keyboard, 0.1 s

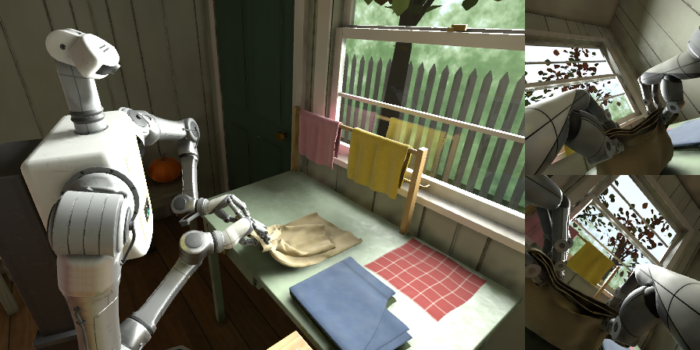R -14 650 808, 68 67 29, 59 -74 31, 1, tips 16 32 134, 24 48 134, 6 51 135, -11 52 131. L -78 650 905, 80 55 -24, -58 82 -2, 1, tips 16 -37 135, 26 -54 136, 8 -55 136, -11 -51 132. Base. Camera 1598, -1 46 89, 100 2 0

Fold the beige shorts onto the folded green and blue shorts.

R> d6 r10 w2 k1 x1 L> d6 r10 w4 k1 j1 x1
